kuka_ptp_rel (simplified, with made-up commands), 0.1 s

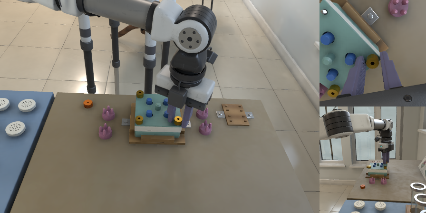R joints -2 105 -94 89 -75 86 98, 614 411 68, -1 1 -100, 12 99 0, 24. Torso joints 515. Base. Camera 1017 473 489, -70 -19 -69, -34 94 8

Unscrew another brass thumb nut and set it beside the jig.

PTP_REL {A1 -0.05, A2 0.52, A3 -0.44, A4 0.01, A5 0.48, A6 -0.35, A7 12.61}
